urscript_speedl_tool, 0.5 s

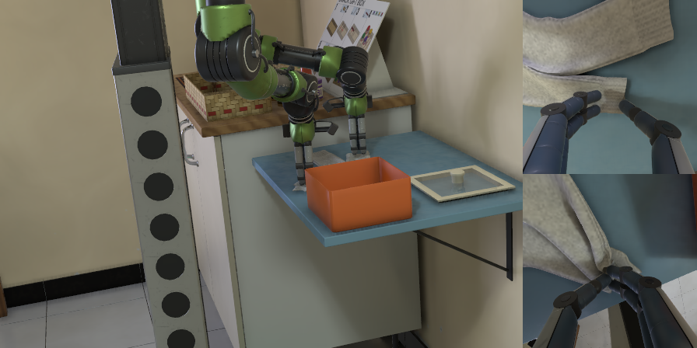R 48 588 1840, -1 100 -10, -8 -10 -99, 0, tips 0 -7 146, 12 4 147, -12 4 148. L 196 578 2033, 0 100 0, 12 0 99, 24, tips 0 21 146, 12 -20 147, -12 -20 147. Base. Camera 611, -3 30 95, 99 10 0

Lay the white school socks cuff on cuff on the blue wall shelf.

speedl(in_tool([0.000, 0.000, 0.000, 0.00, 0.00, 0.00]), a=5) # right
rq_move(255) # right
set_thumb([0.000, 0.000, 0.000]) # right
set_index([0.000, 0.000, 0.000]) # right
set_middle([0.000, 0.000, 0.000]) # right
speedl(in_tool([0.004, -0.008, 0.015, 0.00, -0.02, -0.10]), a=5) # left
rq_move(206) # left
set_thumb([0.000, 0.000, 0.000]) # left
set_index([0.000, 0.000, 0.000]) # left
set_middle([0.000, 0.000, 0.000]) # left
set_base([0.000, 0.000, 0.000])
